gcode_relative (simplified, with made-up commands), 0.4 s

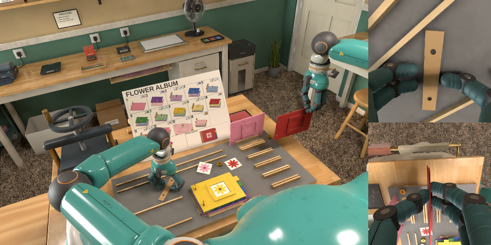R 444 -390 1085, 1 0 -100, -100 1 -1, 0, tips 0 -7 145, 12 7 146, -12 6 146. L 479 165 894, 2 1 -100, -67 -74 -2, 27, tips 0 23 129, 12 -22 131, -12 -22 131. Base. Camera -157 262 1638, 78 -23 -59, -35 -93 -10

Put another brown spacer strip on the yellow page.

T2 G91 G1 X-0.4 Y0.1 Z-0.4 A0.0 B0.0 C0.0 S17.6
T2 M100 (thumb) 0.0 -4.9 -1.2
T2 M100 (index) 0.0 5.4 -1.1
T2 M100 (middle) 0.0 6.0 -1.6
